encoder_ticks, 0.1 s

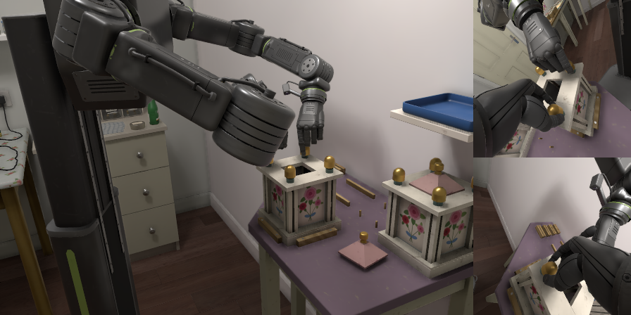R joints 64 26 -98 124 33 -64 52, 347 53 175, -2 -2 -100, 57 82 -2, 9, tips 10 25 104, 14 57 105, 6 36 59, -8 33 53, -18 33 48. L joints 68 45 -88 99 104 -57 -62, 441 103 175, 0 2 -100, 25 97 2, 9, tips 17 -26 104, 13 -58 105, 5 -37 59, -8 -34 52, -17 -33 48. Torso joints 850. Base. Camera 352 -877 555, -8 92 -37, 100 6 -6
2774,2349,938,3461,2419,1324,2635,9,10,25,104,14,57,105,6,36,59,-8,33,53,-18,33,48,2818,2564,1043,3176,3229,1395,1348,9,17,-26,104,13,-58,105,5,-37,59,-8,-34,52,-17,-33,48,850,0,0,2048

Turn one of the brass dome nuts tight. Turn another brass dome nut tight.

2801,2363,923,3449,2469,1401,2538,13,12,22,104,14,59,105,6,37,60,-8,34,54,-17,33,48,2817,2590,1033,3214,3190,1460,1456,11,14,-24,104,14,-60,105,5,-37,60,-8,-34,53,-18,-33,48,850,0,0,2048
